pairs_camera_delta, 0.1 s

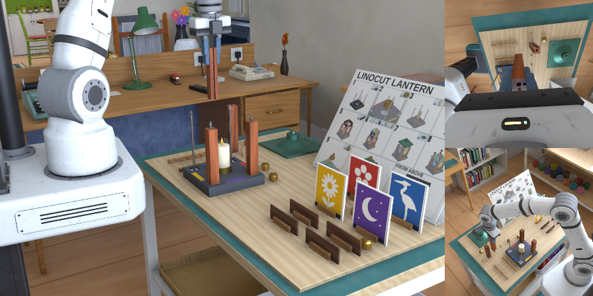R -31 -254 1462, 3 94 34, 88 -19 44, 23. Base. Camera 1368, -3 -94 -33

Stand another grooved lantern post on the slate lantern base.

position x=-22 y=+0 z=-67 rotation rx=-0.6 ry=+0.2 rz=+0.2 grip=-11 | base forward=+0 left=+0 turn_left=+0.0
